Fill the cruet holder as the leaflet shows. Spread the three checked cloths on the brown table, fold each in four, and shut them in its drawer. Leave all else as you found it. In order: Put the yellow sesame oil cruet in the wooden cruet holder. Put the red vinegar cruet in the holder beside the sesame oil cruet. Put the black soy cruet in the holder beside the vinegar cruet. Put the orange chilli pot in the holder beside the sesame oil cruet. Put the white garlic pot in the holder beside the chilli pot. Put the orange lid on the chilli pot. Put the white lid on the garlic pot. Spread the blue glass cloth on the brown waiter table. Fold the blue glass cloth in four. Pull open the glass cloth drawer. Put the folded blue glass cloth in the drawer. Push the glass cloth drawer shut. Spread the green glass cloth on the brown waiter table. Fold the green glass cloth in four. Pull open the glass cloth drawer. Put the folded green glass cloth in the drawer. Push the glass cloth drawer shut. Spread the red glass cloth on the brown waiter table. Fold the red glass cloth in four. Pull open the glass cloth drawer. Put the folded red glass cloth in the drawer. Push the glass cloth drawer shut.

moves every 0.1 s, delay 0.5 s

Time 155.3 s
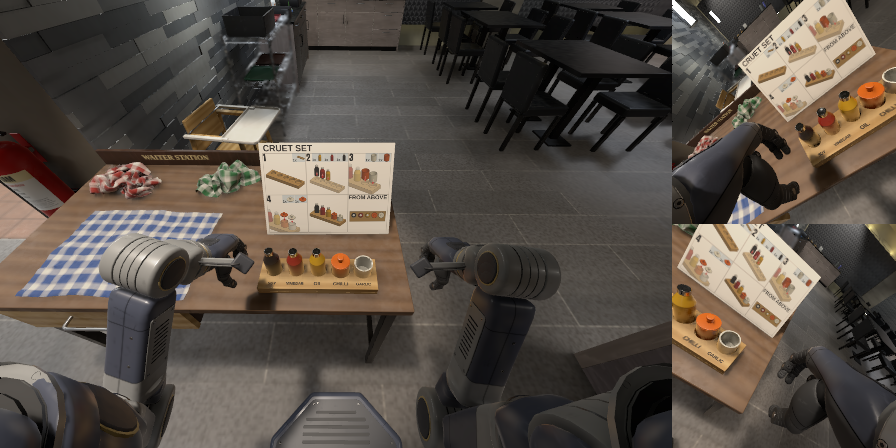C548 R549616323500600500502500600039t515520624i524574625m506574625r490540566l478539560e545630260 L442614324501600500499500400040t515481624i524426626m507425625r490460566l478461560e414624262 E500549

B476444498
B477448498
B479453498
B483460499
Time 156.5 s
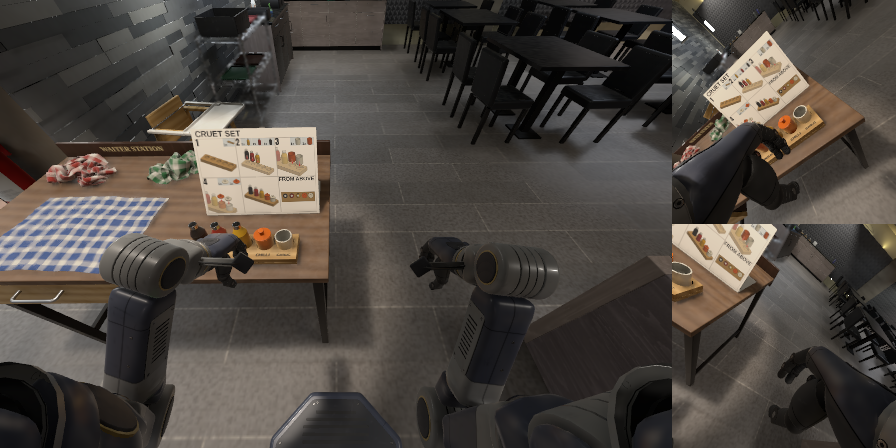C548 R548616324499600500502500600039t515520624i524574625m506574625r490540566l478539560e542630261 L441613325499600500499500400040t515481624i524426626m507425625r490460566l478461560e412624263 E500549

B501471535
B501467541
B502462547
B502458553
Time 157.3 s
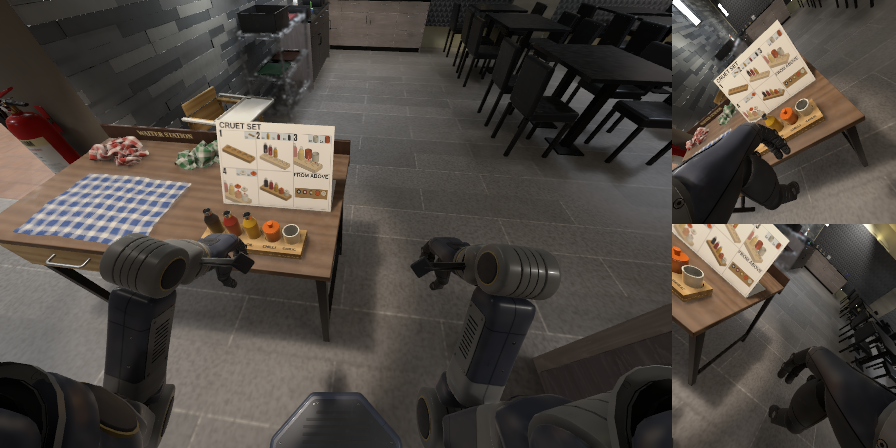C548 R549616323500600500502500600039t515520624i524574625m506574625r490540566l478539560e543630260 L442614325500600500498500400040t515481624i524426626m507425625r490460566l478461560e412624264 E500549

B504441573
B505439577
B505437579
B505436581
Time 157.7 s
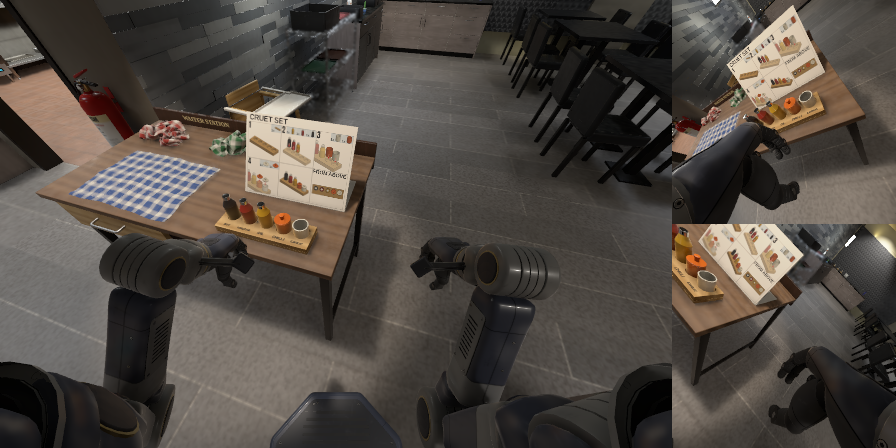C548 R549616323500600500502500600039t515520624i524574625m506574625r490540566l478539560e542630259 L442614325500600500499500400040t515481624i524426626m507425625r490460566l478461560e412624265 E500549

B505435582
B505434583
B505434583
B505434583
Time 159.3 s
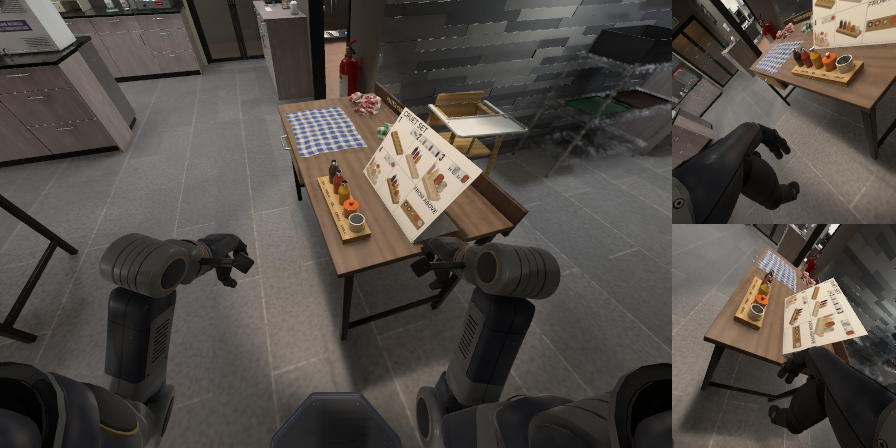C548 R549616324500600500502500600039t515520624i524574625m506574625r490540566l478539560e544630261 L441613325500600500499500400040t515481624i524426626m507425625r490460566l478461560e413624262 E500549

B501473533
B501479527
L499500499 B500484521
B500489514
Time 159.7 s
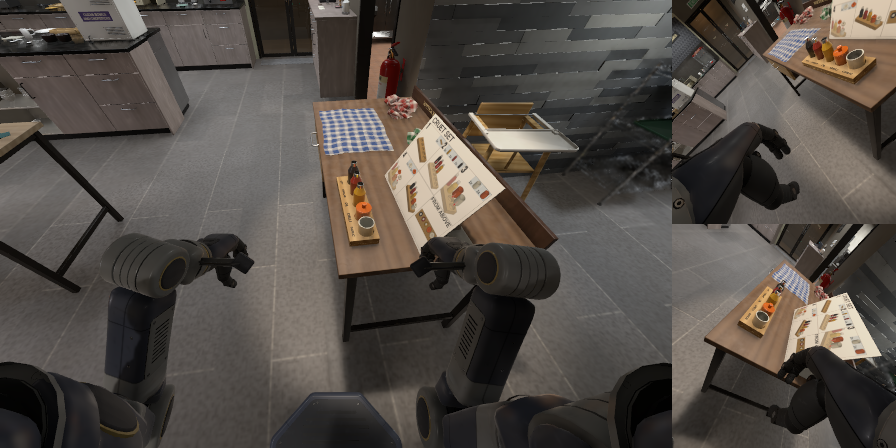C548 R548616324500600500502500600039t515520624i524574625m506574625r490540566l478539560e542630260 L441613325500600500499500400040t515481624i524426626m507425625r490460566l478461560e412624264 E500549

B500494507
B500496502
B501489500
B501476500
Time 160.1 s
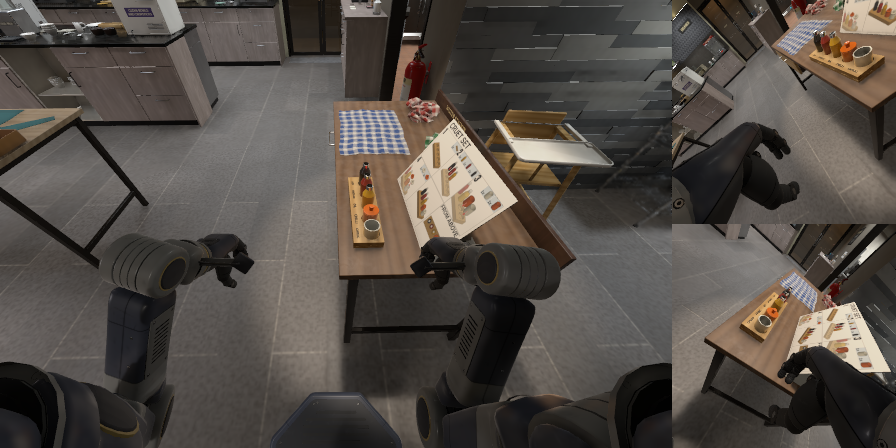C548 R548616323500600500502500600039t515520624i524574625m506574625r490540566l478539560e543630260 L441613325500600500499500400040t515481624i524426626m507425625r490460566l478461560e412624263 E500549

B501463500
B502453500
B502445500
B502440500
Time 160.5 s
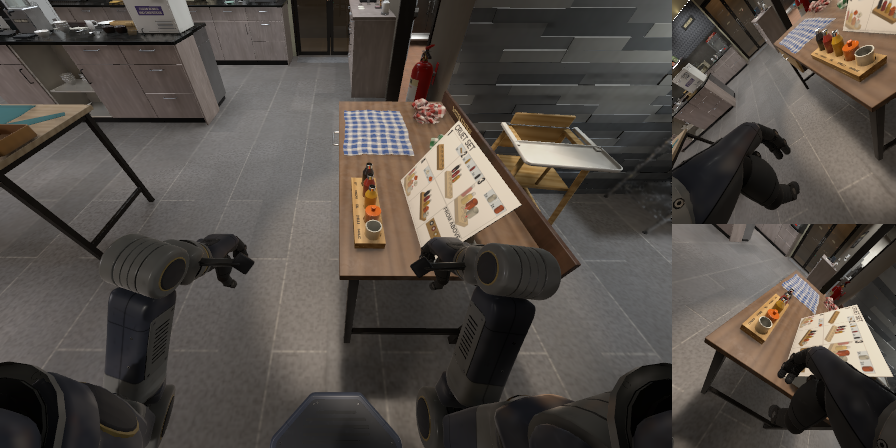C548 R549616323500600500502500600039t515520624i524574625m506574625r490540566l478539560e544630260 L442614325500600500499500400040t515481624i524426626m507425625r490460566l478461560e414624262 E500549

B502437500
B503438501
B503441501
B502447500
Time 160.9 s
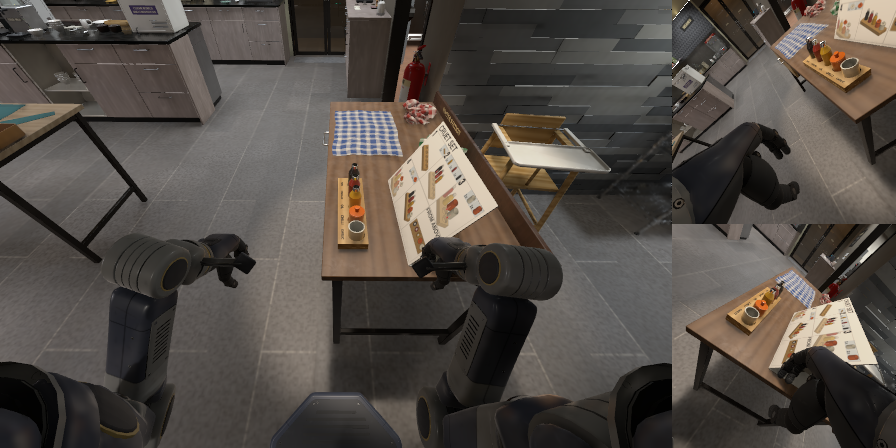C548 R549616323500600500502500600039t515520624i524574625m506574625r490540566l478539560e542630260 L442613325500600500498500400040t515481624i524426626m507425625r490460566l478461560e411624262 E500549

B501455499
B501465500
B501476500
B501488500
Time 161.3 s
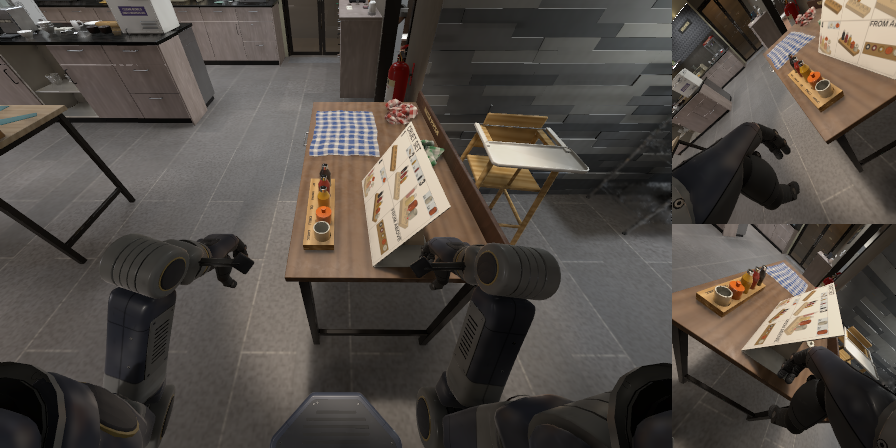C548 R549616323500600500502500600039t515520624i524574625m506574625r490540566l478539560e544630260 L441613325500600500498500400040t515481624i524426626m507425625r490460566l478461560e413624262 E500549

B502493500
B507487500
B513474500
B519461500
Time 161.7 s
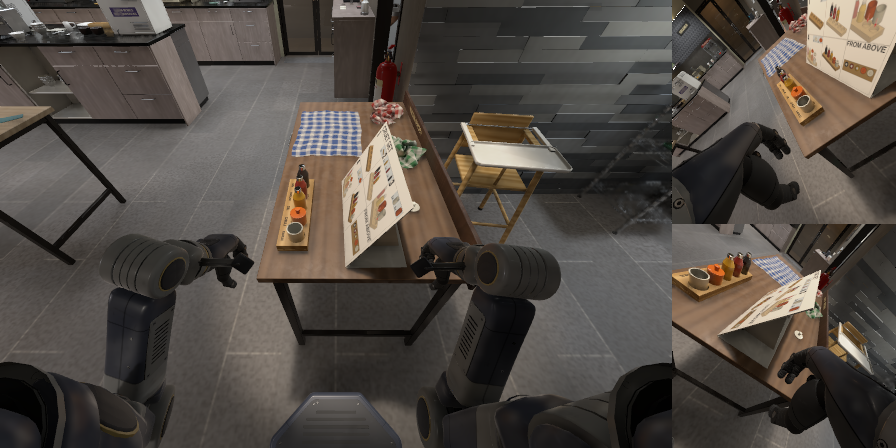C548 R548616323499600500502500600039t515520624i524574625m506574625r490540566l478539560e541630260 L441613325499600500499500400040t515481624i524426626m507425625r490460566l478461560e411624262 E500549

B523452500
B525447500
B525446501
B524449501
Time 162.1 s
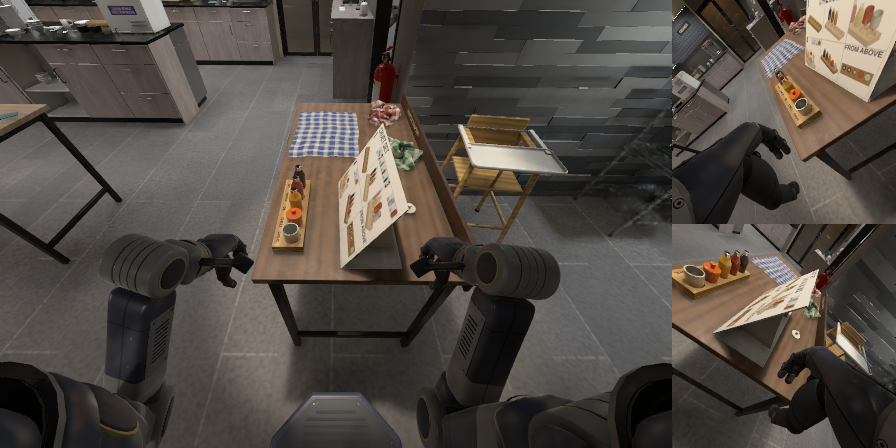C547 R549615324500600500501500600039t515520624i524574625m506574625r490540566l478539560e546630261 L442614325501600500499500400040t515481624i524426626m507425625r490460566l478461560e415624263 E500549

B522455500
B518463500
B513473500
B507486500
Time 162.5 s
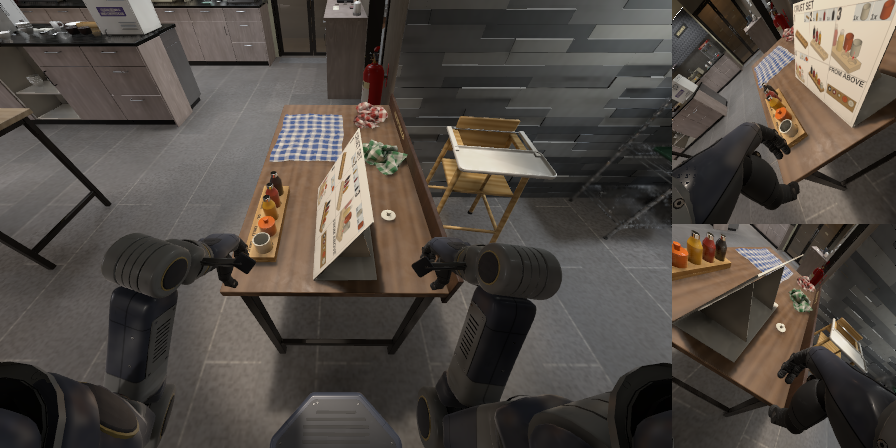C548 R549616323499600500502500600039t515520624i524574625m506574625r490540566l478539560e540630259 L442613325500600500498500400040t515481624i524426626m507425625r490460566l478461560e410624261 E500549

hold
hold
hold
hold
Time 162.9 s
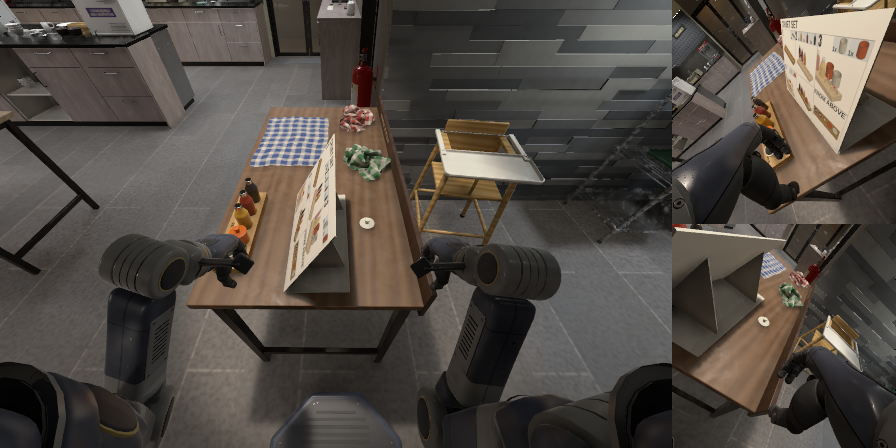C548 R548616323499600500501500600039t515520624i524574625m506574625r490540566l478539560e541630259 L441613324500600500499500400040t515481624i524426626m507425625r490460566l478461560e411624261 E500549

hold
hold
hold
hold
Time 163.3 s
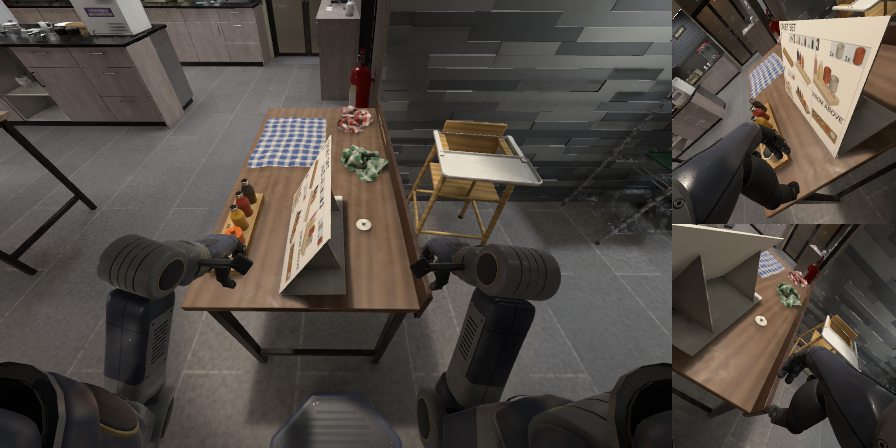C548 R548615323500600500501500600039t515520624i524574625m506574625r490540566l478539560e545630260 L441613324500600500499500400040t515481624i524426626m507425625r490460566l478461560e414624262 E500549

hold
hold
R499502506500499500500
R496504514500497500500
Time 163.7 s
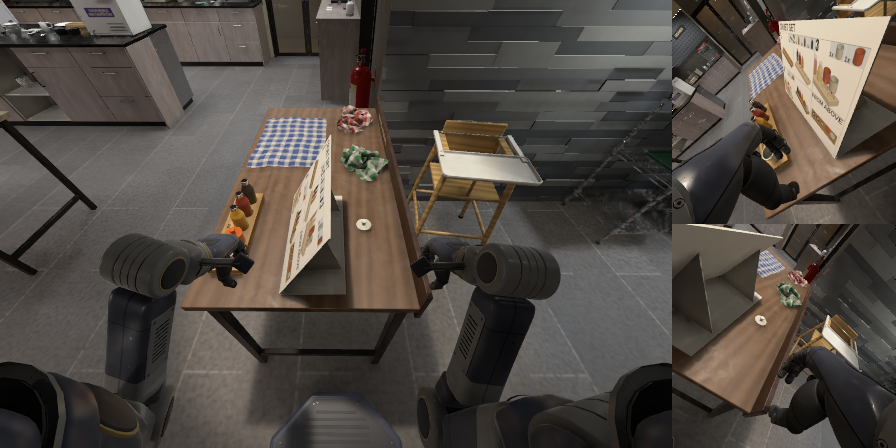C548 R549616323500600500502500600039t515520624i524574625m506574625r490540566l478539560e544630260 L441614325500600500499500400040t515481624i524426626m507425625r490460566l478461560e413624262 E500549

R493505522500494500500
R491507530500493500500
R489509537500492500500
R487511541501490500500
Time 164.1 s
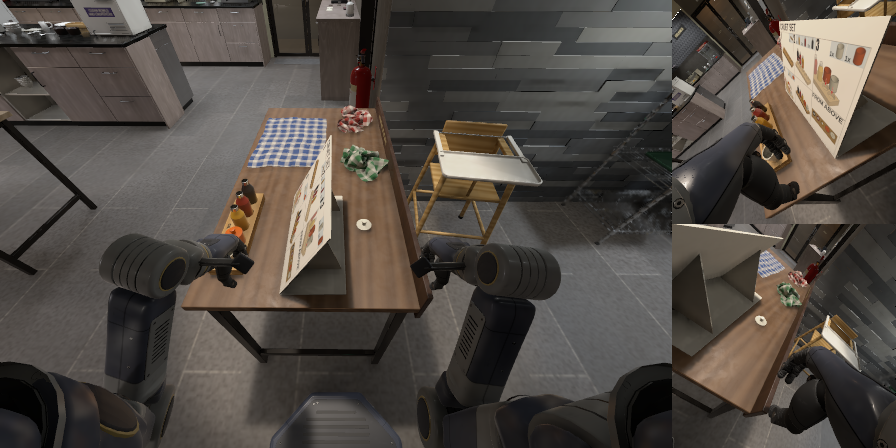C548 R549616324500600500501500600039t515520624i524574625m506574625r490540566l478539560e544630260 L441614325500600500499500400040t515481624i524426626m507425625r490460566l478461560e414624262 E500549

R487512542501490500500
R487512541501490500500
R487512541501491500500
R486514541501491500500
